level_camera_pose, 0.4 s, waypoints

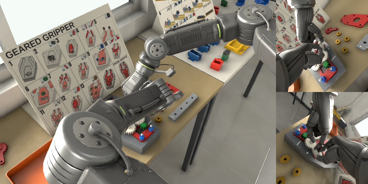R -2 632 552, 0 100 0, -74 0 -68, 4, tips 13 28 104, 13 50 106, 6 38 52, -8 35 48, -18 34 43. L 25 635 480, 10 99 -12, 60 -15 -78, 0, tips 27 -65 79, 24 -92 102, 4 -33 53, -8 -32 49, -19 -32 46. Base. Camera 701, 1 72 69, 100 -1 0
R500658388500600500426500432004t500500500i500500500m500500500r500500500l500500500 L506659370510599488560485422000t500500500i500500500m500500500r500500500l500500500 B500500500

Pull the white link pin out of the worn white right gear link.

R500653388500600500427500432000t501513496i502488496r500501499 L506660369511598486560483422000t501499500i498508503l500500501
